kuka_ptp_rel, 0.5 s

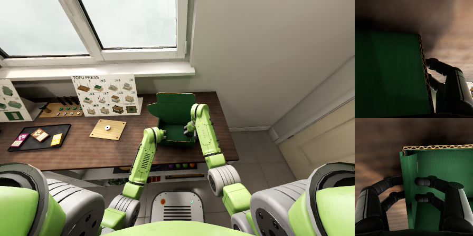R joints -12 -11 54 62 137 128 61, 492 -99 40, 3 5 -100, 7 100 5, 15, tips 18 -22 128, 18 9 122, -18 9 122, -18 -21 133. L joints -14 -22 33 91 145 88 79, 509 131 14, 50 4 -87, -2 100 3, 8, tips 19 11 127, 18 -13 127, -18 -14 127, -18 7 132. Torso joints 728. Base. Head 0 54. Camera 105 0 765, 59 0 -81, 0 -100 0

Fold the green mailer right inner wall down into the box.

R: PTP_REL {A1 -3.11, A2 -9.55, A3 -5.10, A4 15.27, A5 3.46, A6 -19.30, A7 12.23}
R: GRIP(0.0)
R: SET_thumb({thumb_x 0.0, thumb_y 8.2, thumb_z -2.1})
R: SET_index({index_x 0.0, index_y -9.7, index_z -3.9})
R: SET_middle({middle_x 0.0, middle_y -8.2, middle_z -0.9})
R: SET_ring({ring_x 0.0, ring_y 3.8, ring_z -6.8})
L: PTP_REL {A1 -0.01, A2 0.16, A3 -0.02, A4 -0.17, A5 -0.02, A6 0.03, A7 -0.01}
L: GRIP(6.8)
L: SET_index({index_x 0.0, index_y 0.1, index_z 1.1})
